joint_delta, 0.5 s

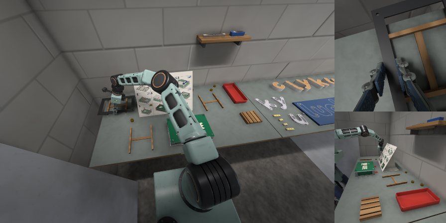R joints -8 76 53 56 -39 52 -45, 602 435 39, 1 39 -92, 100 0 1, 24. Torso joints 379. Base. Head -8 50. Camera -4 124 690, 63 -9 -77, -15 -99 0

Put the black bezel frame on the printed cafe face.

R485469493548501478547477 B500500500
